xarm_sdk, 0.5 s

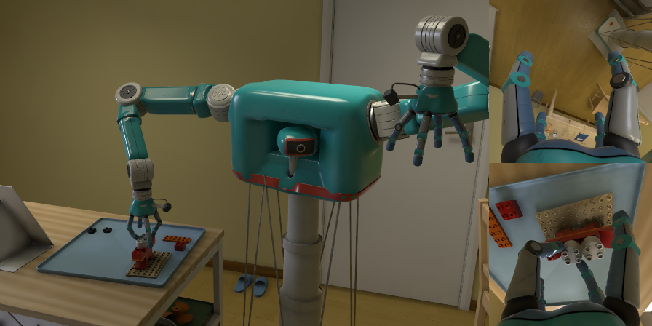R 302 -399 96, 0 1 -100, 83 -56 0, 32, tips 0 -23 122, 79 0 121, 0 22 123, -79 0 121. L 386 447 519, 0 0 -100, 0 -100 0, 126, tips 0 73 123, 73 0 123, 0 -73 123, -73 0 123. Base. Camera 1367 673 779, -80 -53 -29, -55 84 0
right.set_servo_cartesian([301.5, -398.7, 96.3, -179.8, -0.3, 55.6])
right.set_gripper_position(213)
right.move_thumb(0.0, -22.6, 122.3)
right.move_index(78.5, 0.0, 120.9)
right.move_middle(0.0, 22.4, 122.9)
right.move_ring(-79.2, 0.0, 120.6)
left.set_servo_cartesian([385.6, 447.4, 518.6, -180.0, 0.1, 0.0])
left.set_gripper_position(850)
left.move_thumb(0.0, 72.7, 123.1)
left.move_index(72.8, 0.0, 123.1)
left.move_middle(0.0, -72.8, 123.1)
left.move_ring(-72.8, 0.0, 123.1)
base.move(0.0, 0.0, 0.0)

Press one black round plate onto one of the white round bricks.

right.set_servo_cartesian([298.4, -419.0, 129.8, -179.9, -0.4, 55.6])
right.set_gripper_position(286)
right.move_thumb(0.0, -27.5, 123.4)
right.move_index(95.1, 0.0, 109.8)
right.move_middle(0.0, 27.7, 123.0)
right.move_ring(-95.8, 0.0, 108.8)
left.set_servo_cartesian([385.4, 447.4, 518.6, -180.0, 0.0, 0.0])
base.move(0.2, 0.0, 0.0)
